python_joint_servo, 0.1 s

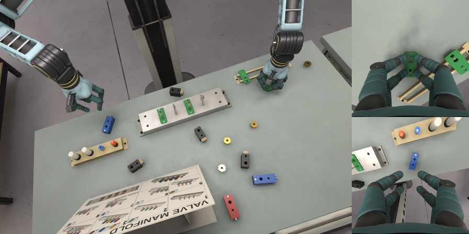R joints 44 69 -53 116 -107 90 -35, 414 -300 174, 0 -1 -100, -23 -97 1, 28, tips 18 -22 131, 19 22 131, -19 21 131, -19 -22 131. L joints 60 55 -89 77 -102 63 -116, 482 360 21, 0 0 -100, -77 -64 0, 11, tips 19 14 130, 19 -13 129, -19 -13 130, -19 14 130. Torso joints 848. Base. Camera 864 -46 763, -45 1 -89, 29 95 -14
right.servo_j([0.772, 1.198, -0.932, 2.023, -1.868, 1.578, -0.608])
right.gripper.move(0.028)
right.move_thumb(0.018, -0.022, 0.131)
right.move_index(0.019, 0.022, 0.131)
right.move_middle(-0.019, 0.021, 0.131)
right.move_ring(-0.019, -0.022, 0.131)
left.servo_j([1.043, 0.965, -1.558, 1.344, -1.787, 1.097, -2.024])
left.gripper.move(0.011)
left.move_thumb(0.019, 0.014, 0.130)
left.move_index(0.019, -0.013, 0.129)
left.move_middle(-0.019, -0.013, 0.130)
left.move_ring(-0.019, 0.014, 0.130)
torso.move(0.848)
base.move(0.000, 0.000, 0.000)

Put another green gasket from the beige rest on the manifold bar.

right.servo_j([0.771, 1.200, -0.932, 2.024, -1.867, 1.577, -0.609])
right.move_thumb(0.018, -0.021, 0.131)
right.move_middle(-0.019, 0.022, 0.131)
left.servo_j([1.088, 0.964, -1.544, 1.477, -1.823, 1.183, -1.769])
left.gripper.move(0.000)
left.move_thumb(0.019, 0.012, 0.129)
left.move_index(0.019, -0.010, 0.128)
left.move_middle(-0.019, -0.009, 0.128)
left.move_ring(-0.019, 0.010, 0.128)
